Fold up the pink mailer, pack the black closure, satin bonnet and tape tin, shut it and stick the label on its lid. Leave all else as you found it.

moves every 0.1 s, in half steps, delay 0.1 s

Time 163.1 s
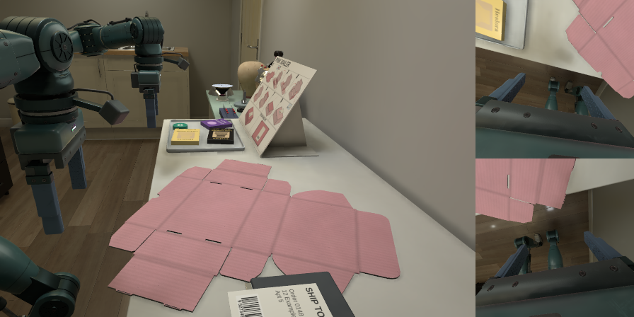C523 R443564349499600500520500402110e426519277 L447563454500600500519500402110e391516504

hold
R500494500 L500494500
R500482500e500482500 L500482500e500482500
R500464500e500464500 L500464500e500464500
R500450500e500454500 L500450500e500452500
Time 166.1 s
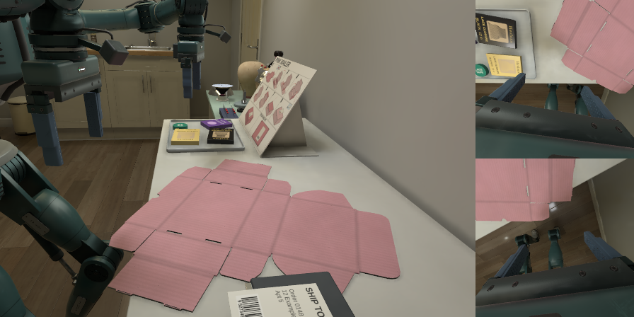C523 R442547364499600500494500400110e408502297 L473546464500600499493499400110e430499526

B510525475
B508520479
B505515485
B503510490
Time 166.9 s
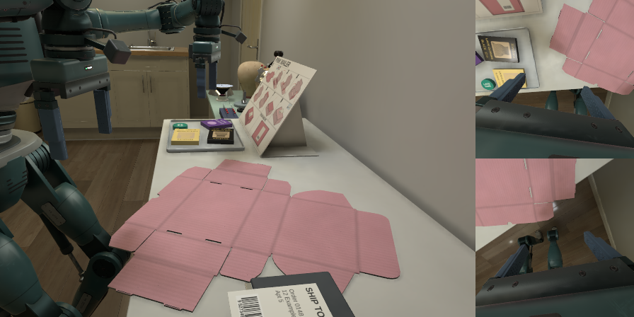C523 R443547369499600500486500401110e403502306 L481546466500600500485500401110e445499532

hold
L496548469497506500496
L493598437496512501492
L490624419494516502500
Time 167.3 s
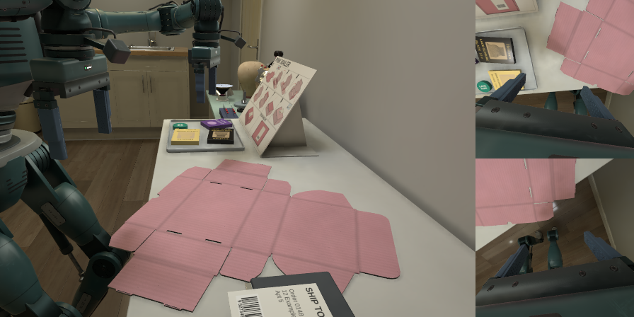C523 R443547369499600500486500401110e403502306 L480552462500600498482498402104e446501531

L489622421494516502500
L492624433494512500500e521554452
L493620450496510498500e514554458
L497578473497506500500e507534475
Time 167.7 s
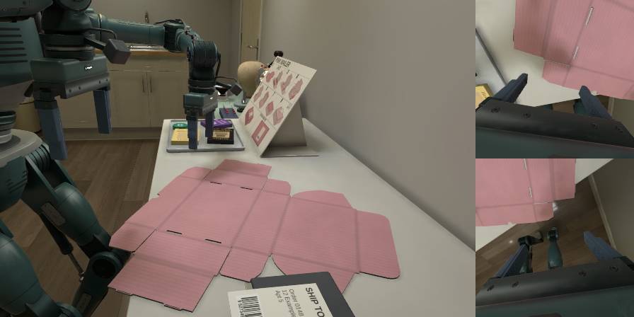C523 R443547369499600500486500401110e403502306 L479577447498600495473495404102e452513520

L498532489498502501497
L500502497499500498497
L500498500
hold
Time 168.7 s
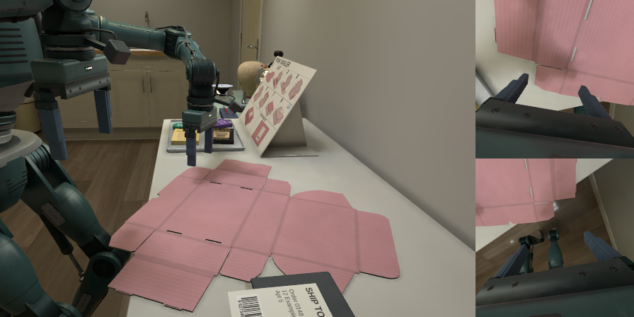C523 R443548369499600501485501401110e403502306 L478584445498600494471494404099e453517517

R489508536518518511500e503502500
R486510547523524514500e504504502
R484508557529532517500e501504502
R483506566533538522500e503512500
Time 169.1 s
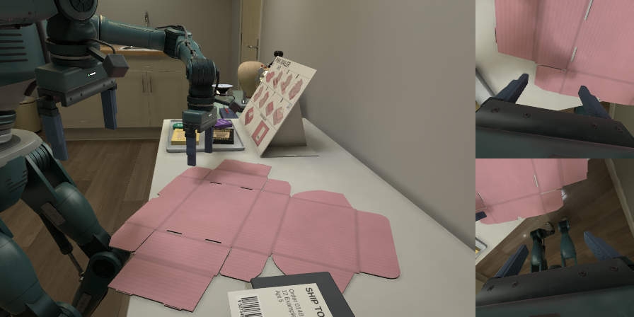C523 R441549376493599513473511404110e403503306 L478584445499600494471494404099e453516517

R484500573536544529500e504512502 Le502494499
R484492581539550535500e504512502
R486486584541558544500e504516502 Le498512501
R493474589542564554500e505516503
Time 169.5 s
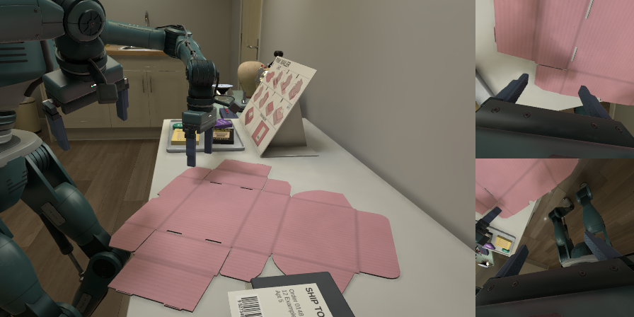C523 R437549391482590541441524422110e404506307 L478585445498600494471494404099e453516517

R502468587541568562500e505518503
R515458583541572571500e505514503
R528452577542576581500e503520503
R545450567542580591500e503520503
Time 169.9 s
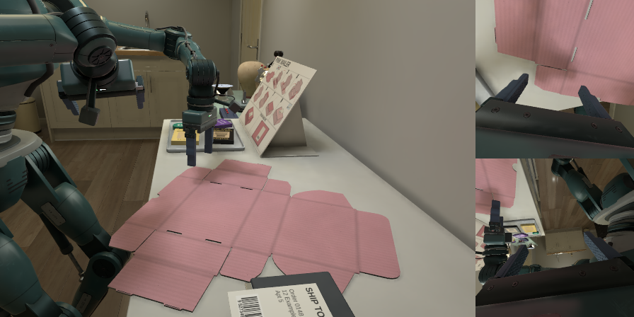C523 R438541411478559577404499473110e406509307 L478584445498600494471494404099e453517517

R565454555540582600500
R583464539540580609500
R598474520542580615500
R610492501545582620500
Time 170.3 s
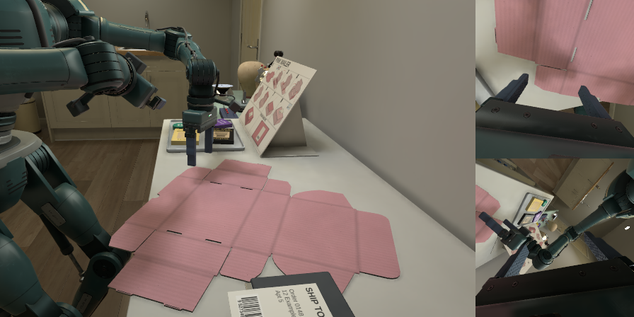C523 R452532422500524597428433516110e407513308 L478584445499600494471494404099e453518517

R619510483546582625500
R625526467549582625500
R619536451549582619500
R607546440549582614500
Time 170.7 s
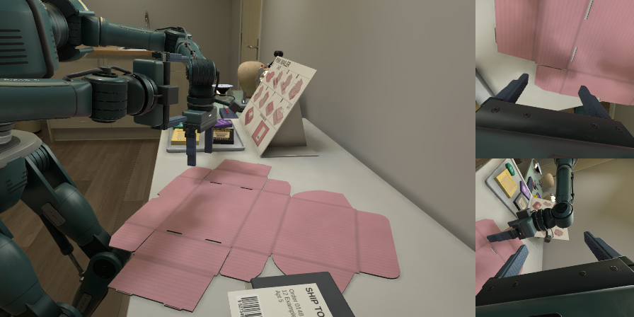C523 R477535418542511590517402504110e407518309 L478584445498600494471494404099e453518517

R588552433546580606500
R567562431542576599500
R544570429538576595500
R520580432534574590500
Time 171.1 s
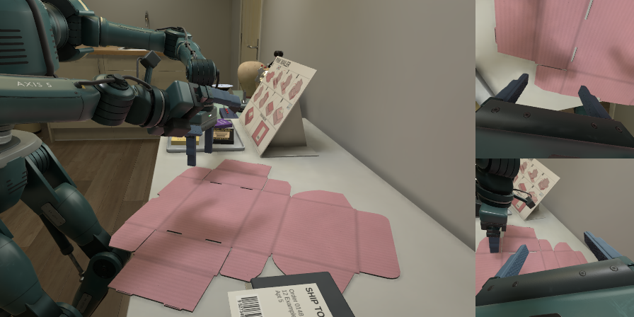C523 R494547404571532563567444452110e409516311 L478584445498600494471494404099e453518517

R496584435528572587500
R473584439523570584500
R454578445516568579500e511486506
R441570451512562574500e511482506
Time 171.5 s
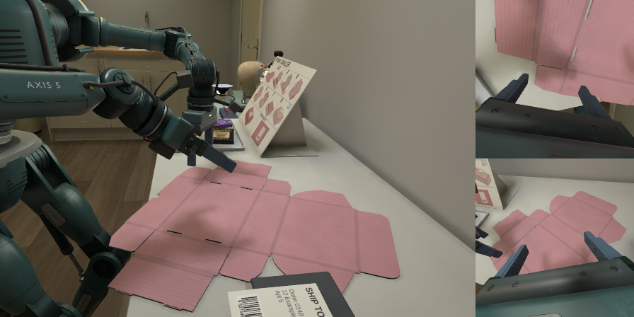C523 R492564391566567535550496413110e411516312 L478584445498600494471494404099e453518517

R432558459508558567500
R426548464503552561500
R425536470499546557500
R427526474497542551500e509492508
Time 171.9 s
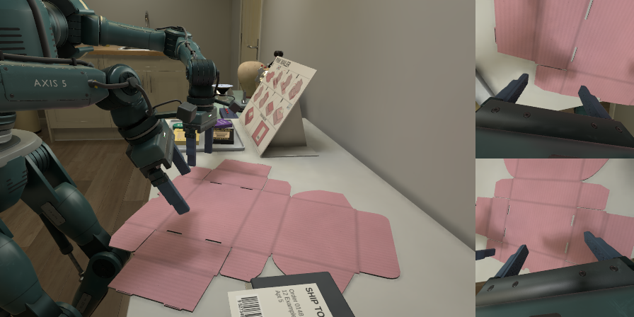C523 R477575382538591516509514401110e413514313 L478584445498600494471494404099e453517517

R433518479496536544500e509490508
R439510482493530538500e508492506
R447506485492524531500e505496503
R457502490494518524500e503492500
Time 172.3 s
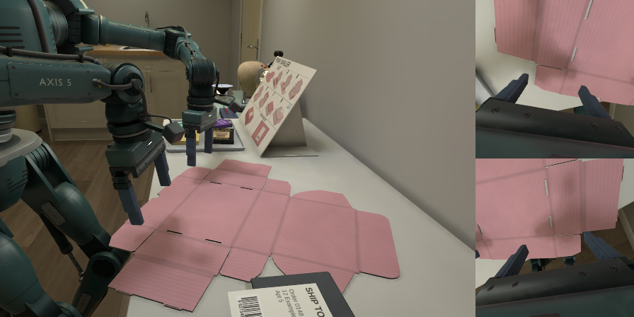C523 R464578378512599506480508402110e414512314 L478584445498600494471494404099e452517517

R466500492496512520500e503498503
R481498493498508513500e500500500
R492500497e500500500
hold
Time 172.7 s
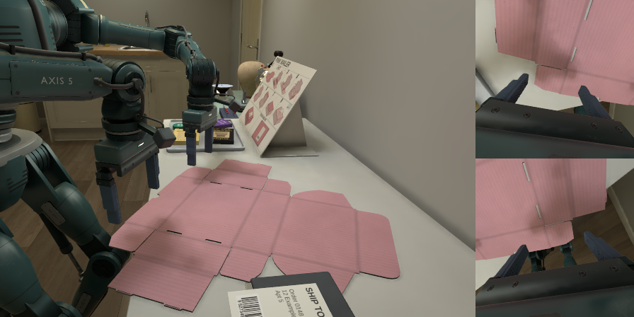C523 R458578376501600503471503404110e414511314 L478584445498600494471494405099e453517517

hold
hold
hold
R501532502498500501495 L503538500
R501564502498500501490 L504572502
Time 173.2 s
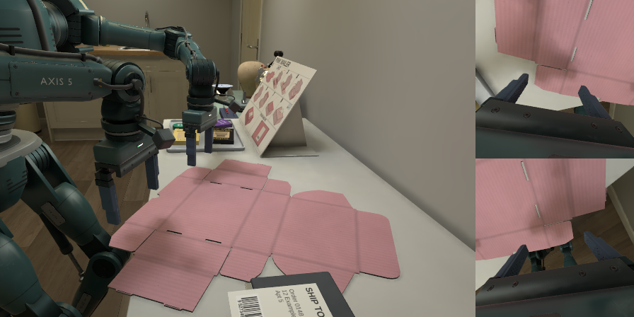C523 R457578376501600503471503404110e414511314 L478584445498600494471494404099e453517517

R501580502 L503570503
R503574500 L501540502
R500556500
R502536499
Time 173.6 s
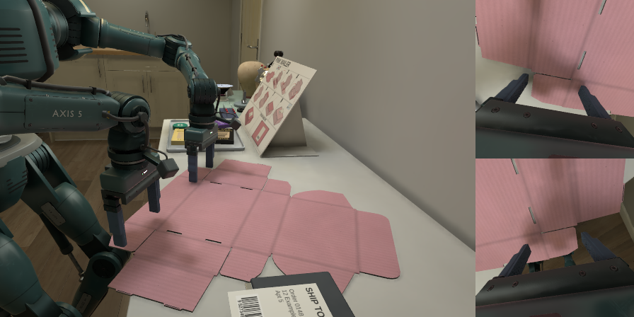C523 R458591376500600502471502404100e416518316 L479595445498600494471494404099e452523516

R503516500
L499508498
hold
hold
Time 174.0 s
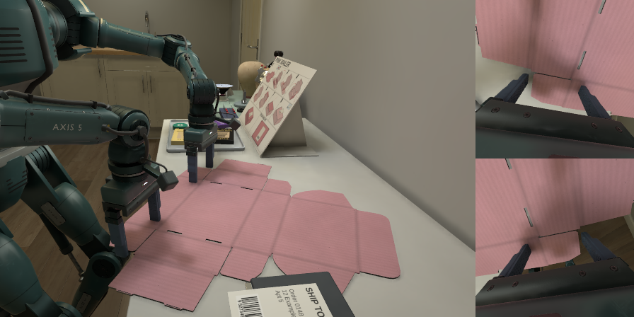C523 R458596377501600503471504404100e415520316 L479596445499600495471495404099e452523515

R501506504500500500488 L498506494497500503488
R504504510503500500500 L495506488
R504504507498500501500e509496508 L495506486500500500500
R503504503493502501500e518492514 L495506486502500499500
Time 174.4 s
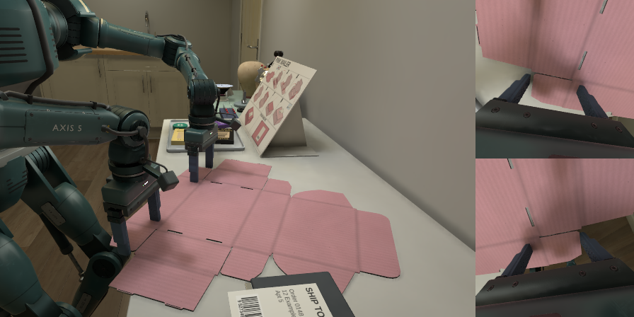C523 R458596377501600505471505404089e415520316 L479596445499600496471496404088e452523515

R501504504489502502500 L494504487506500498500e508494482
R501500504487500503500 L494500487509500498500
R502488509491500505500 L494490484
R502476511 L493476480
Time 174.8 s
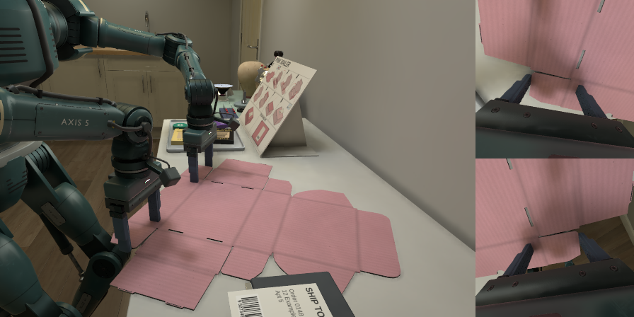C523 R458595377500600499471499404089e418519318 L479595445501600502472502404088e454521512

R506464519 L493464477
R506462522506500498500 L490462477494502502500
R500478500523500493500 L496478498477502507500
R492496475542500487500 L504498523457502514500
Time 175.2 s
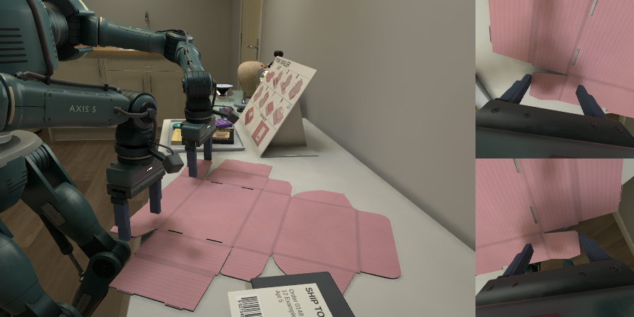C523 R459590378499600496471496404089e420516319 L478589443501600504471504404089e455519511

R489512470552500483500 L508516530446500518500
R493518480554500482492 L506520519446500518493
R501512502546500486500 L499512496454500514500
R507496517536500487486 L494496481464498510486e480518523
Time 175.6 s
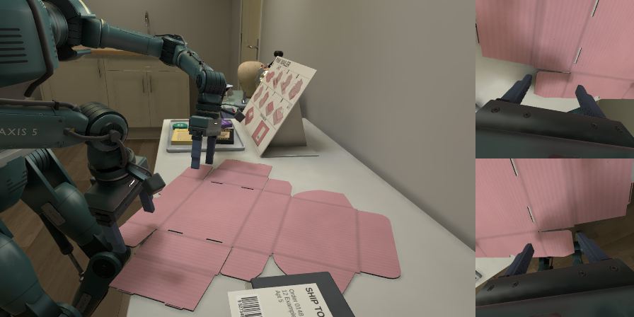C523 R457591374508595529472530409082e402519306 L479591447490595471472469409082e446525526

R509480519525500492500 L494482478474500507500e489502515
R506470522516500494481 L493472477483500505480
R508466533 L488466465
R509468535504500499479 L488468465496500501480
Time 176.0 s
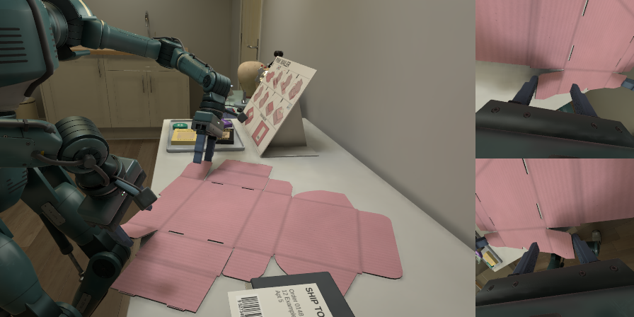C523 R458589375514588545474547416065e395520304 L479589446486588454475452416064e443526530

R510470539e528488510 L487472461
R513478542502500499491 L487478458498500501492
R517490549 L486490451
R518504554 L485502447
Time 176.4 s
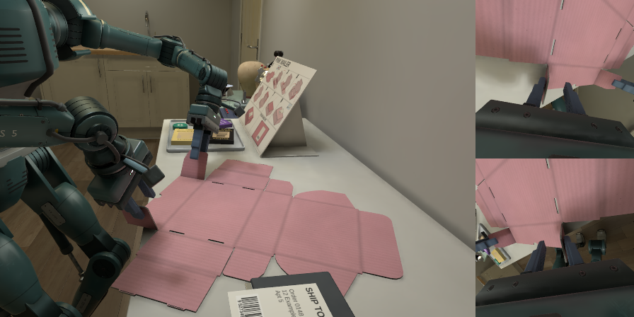C523 R460582384515587547475549417036e400518306 L477582438486587452475450417036e446525527

R517520552501500502500 L483520448
R514534546 L485534452
R512542540 L487542461
R509542535 L491542468
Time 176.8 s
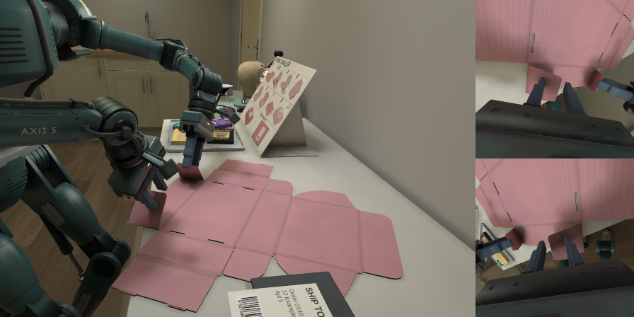C523 R463585394514587548475550417036e409522311 L473585427485586452475450417036e449527520

R506526519 L494528481
R501508504 L498506494
R497482487 L503482513
R491462468 L509462529
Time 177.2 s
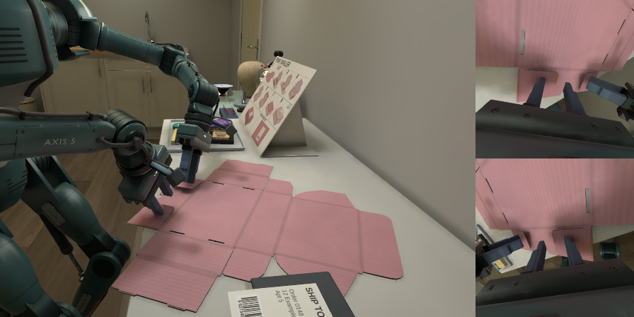C523 R465591398514587547475549417036e412525315 L472590423485587452475450417036e449530517

R486452451 L515454548e492468539
R483462448497500497496 L517462552502500496496
R488486462483504483500 L513486539506494476500
R494508478468510470493 L509506522509490455492
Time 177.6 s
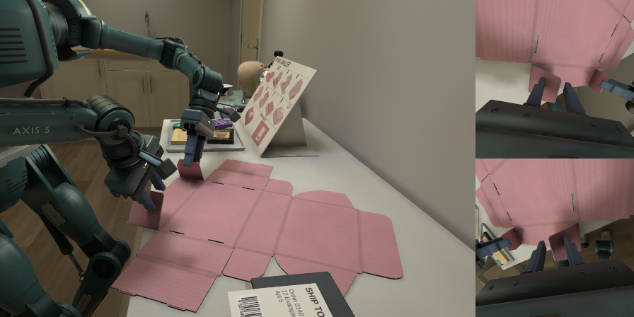C523 R463584391515587548475550417036e405521309 L474584430486587452475450417036e448525523

R496516490460514461500 L505516512509486444500
R498514491460514458496 L506516510511486443496
R499512490459514456500e524524521 L505514509511486443500
R499512490459514456496e532532530 L505512512511486443496
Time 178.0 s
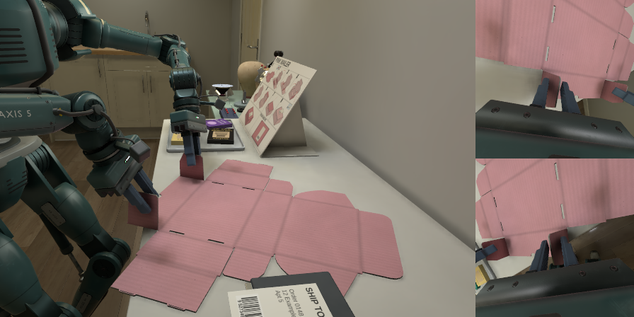C523 R461585387537589526478535409025e405521309 L476585434517589457468464412024e445524529

R499510490459514456500 L505510512511486440500
R499508490460514458496 L506508510511486440496
R496506490460514458500 L505506509509486441500
R495504491460514461484e537552558 L504504510509486444484
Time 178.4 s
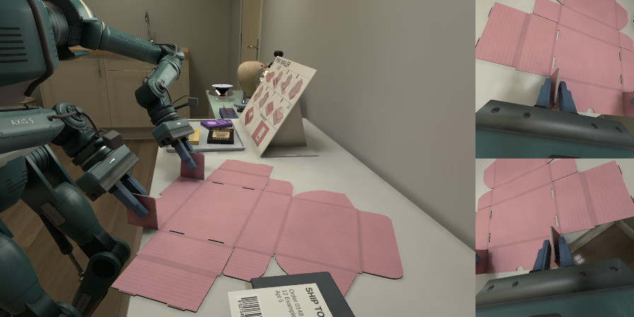C523 R461587385564577496477515404017e412529316 L476587437555577468466485407016e443532528

R496502495475510474500e527532540 L501500507505492463500
R500500497491504489500 L501498502
hold
hold
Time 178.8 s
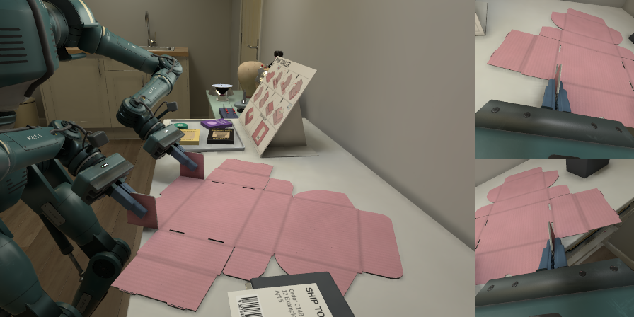C523 R460588384578558477471500404002e417537324 L476588438578557475471499404002e441540524

hold
R508500493504500520500 L508498501509498519500
R515498492510500542500 L513496499514496541500
R518496490514498552500 L513494499517494552500
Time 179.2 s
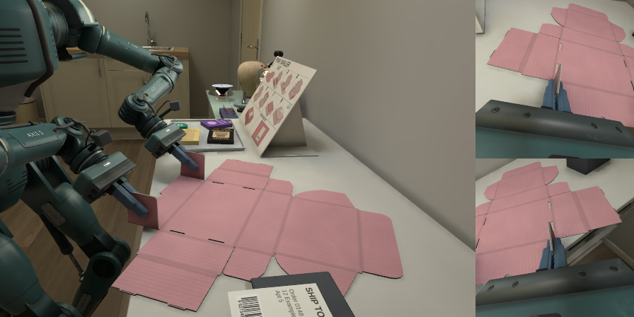C523 R461588383573565479472500404002e416535323 L477588438573564477471500404002e442539524

R516498491512496553500e500450479 L508496501517494552500e531456475
R516502491512496553500e505456488 L507498502517492552500
R517504493514494555500e508464493 L505500503516492555500
R516508494514494555500e511474501 L501504504516490555500
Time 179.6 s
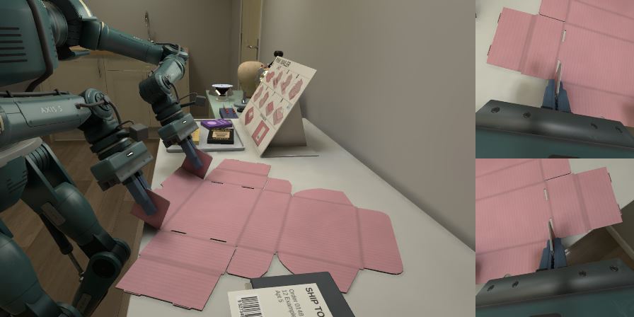C523 R464586382546588487475499403002e417526319 L479586437546588487474499403002e448530520

R516510494512494556500 L500506506516490555500
R516514497512494556500 L498508507515490556500
R516518497512494556500 L499512508515490556500
R516520497511494555500 L499514508514492555500
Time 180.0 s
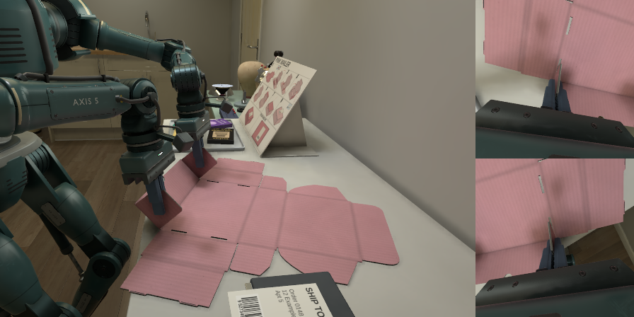C523 R468586382510599497480499402002e420521321 L480586437510599496480498402002e452527512

R516524500511494555500 L499516508514494555500
R516526500509494556500 L501520507514494555500
R513530499508494554500 L501522507512496553500
R511532498507496550500 L502522506511498549500
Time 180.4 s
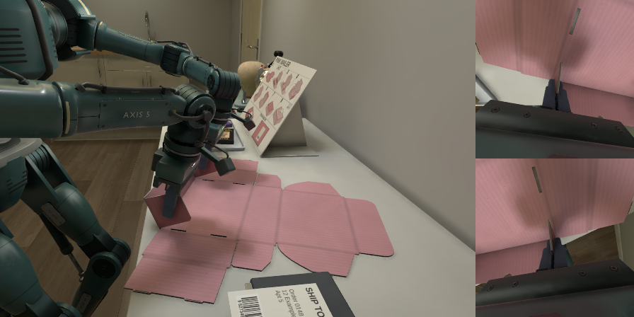C523 R471587382476597503484499401002e428523331 L480587438476597502485498401002e455528501

R509532498507498544500 L504524505510500545500
R504530499505500533500 L501520504506500532500
R500524500502500514518 L498516504503500513518
hold
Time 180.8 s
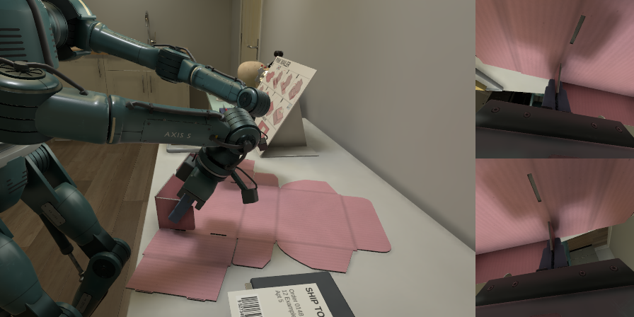C523 R474588382446584507487500401002e436527348 L481589438446584506487499401002e456530484

hold
L502498499500502497500
R503498500500502497513 L502498499500502497513
R520496496499502487500 L520496498498500489500
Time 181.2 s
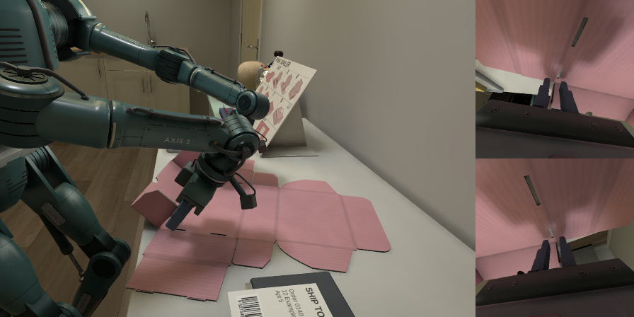C523 R473591382445583507487499401024e436528349 L481591439446584507487500401024e455531484

R543490491499500472518 L544490499495498473518e509478519
R559484488498500462500 L560486495491498463500e508470530
R563484487497502460518 L564486494491500460518
R563488484497502460500e493478474 L564488497491500460500
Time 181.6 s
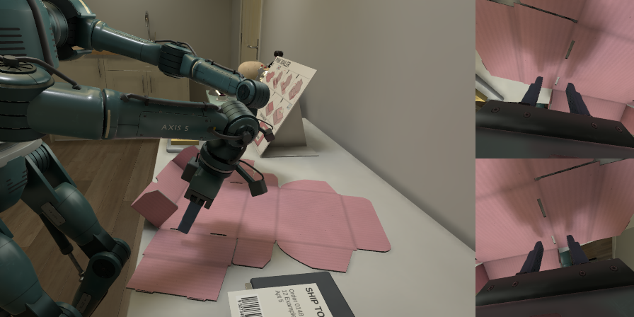C523 R482589380463593506486501401051e435525345 L490589438463593503487498401051e457527487

R564488481496500459518e492478473 L565488498491498460518
R562492480497500460500e490484474 L564492503493498461500
R558496481498502462518e489492475 L562498504492500464518
R557502477498502462500e489498475 L562504507492500464500
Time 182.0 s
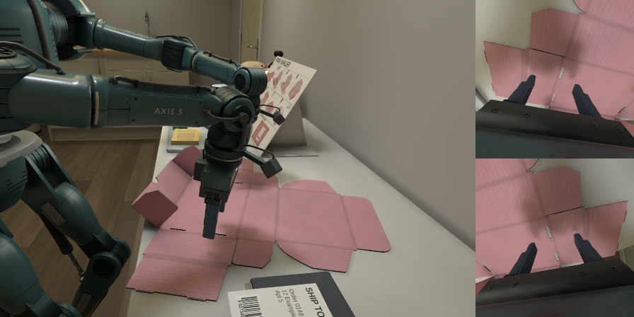C523 R495587376491599504486503401078e434521340 L503587438490599498487497401078e457523493

R555506475497502463518e483500475 L560506508491498463518
R554508474497500463500 L559506509491498463500
R554506474497500463500 L560506508492498464500
R539504481497500473500 L543504507496498474500
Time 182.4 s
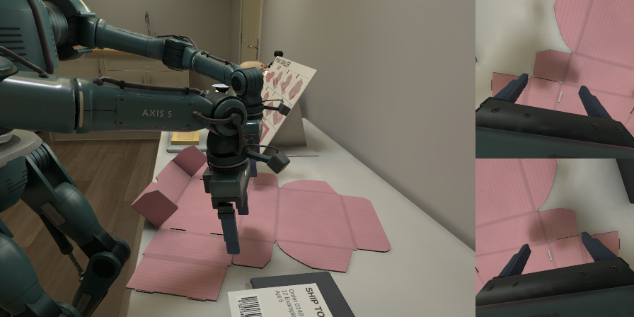C523 R505588372515599503486505401100e431521335 L514587440513599493487494401100e457523499

L520502504498500489500
R504500499
R500500500
hold
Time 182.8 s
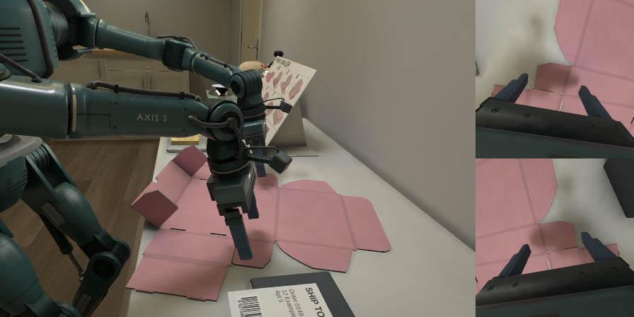C523 R510588369526596502487505401100e430521334 L520588441525596490486494401100e456524500

hold
R503520497500502500500 L504522499
R506540498 L509540498500502500500
R504542499 L509542498
R502526499 L504526499
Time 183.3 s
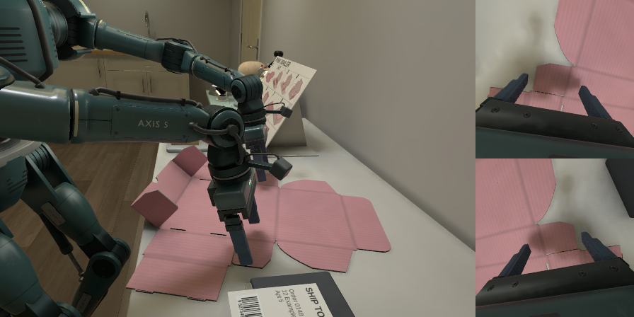C523 R511592369526597502486505401100e431524335 L521592440524597490486494401100e456526499

R500512500 L500512500
R500508500
hold
hold
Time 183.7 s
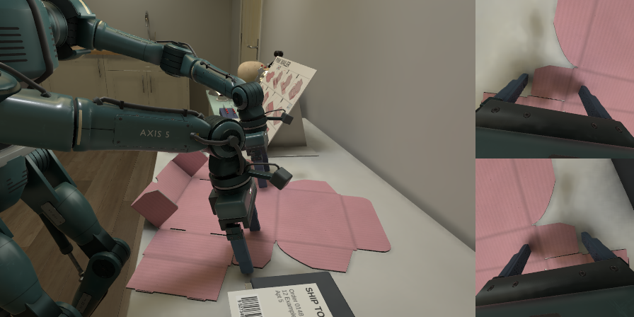C523 R511595369527596501486505401100e431525336 L521595440525596490485494401100e456528497

R500506506503500500487 L498506494500500500487
R502506511 L498506489
R502508517500500500500 L498506486501500502500
R501508513496500501500 L499506490506500500500
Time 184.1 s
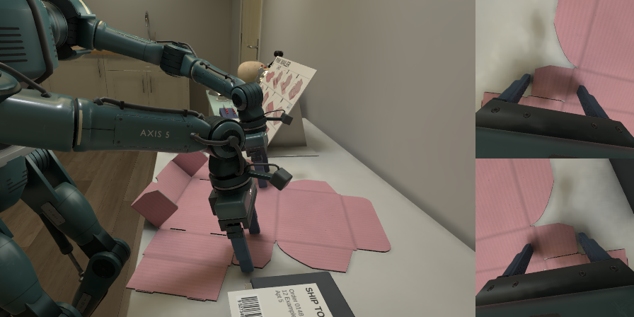C523 R511595369526596500485504401088e431525337 L521595440525596492485495401088e456528497

R501506510491500502500 L499504493509500498500
R501502510491500502500 L498500491510500499500
R502490514494500502500 L498488489
R502476517 L498474486503500500500
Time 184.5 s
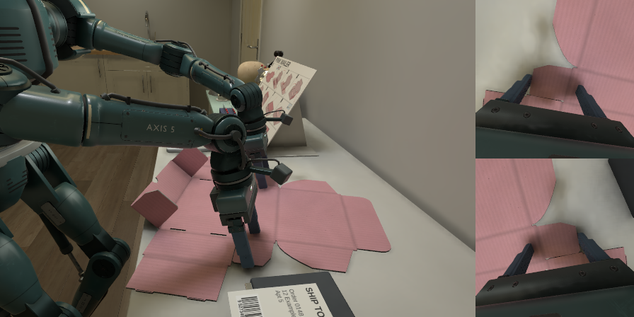C523 R511595369526596494485498401088e432524339 L521595439526597498486502401088e456527494

R501464523e508476503 L496462480
R501462523506498498500 L494462478494502500500
R498478501523498496500 L497480500477502504500
R494498476543498494500 L501500526457500509500e485512580
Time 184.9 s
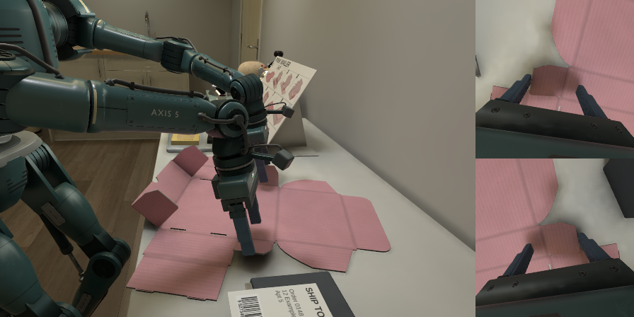C523 R511589371525596492485496401088e434521339 L521589438526596500486504401088e457524493

R494514466554500492500 L505516533444500509500
R497518476556500491493 L504518520443500508493
R501512502547500493500 L500512497451500505500
R505498517537500494486 L498498483463500503486
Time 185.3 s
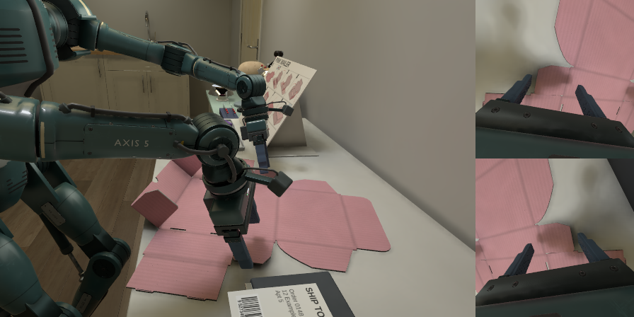C523 R510590367530592525486530406082e424527327 L521590442521592467486469406082e453530508

R504482520526500496500 L497482481474500504500
R504472523516500497481 L496472477484502503481
R503466537510498499500 L492466464490502501500
R505468536504500499480 L494468466496500501480
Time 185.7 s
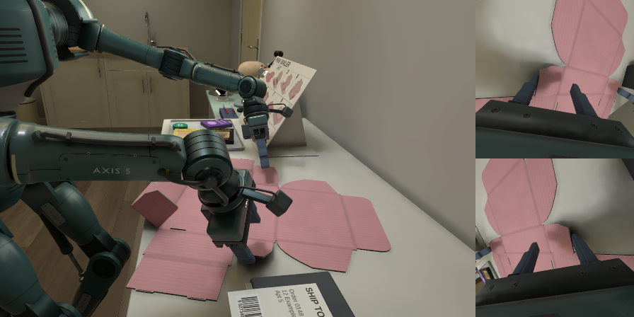C523 R511589367532585541487547413065e422530325 L522589442519585451488452413064e450533512

R506470540 L494470460
R506478543500500500491 L493476456500500500491
R507490550e520490520 L493490450
R508504554 L492504446
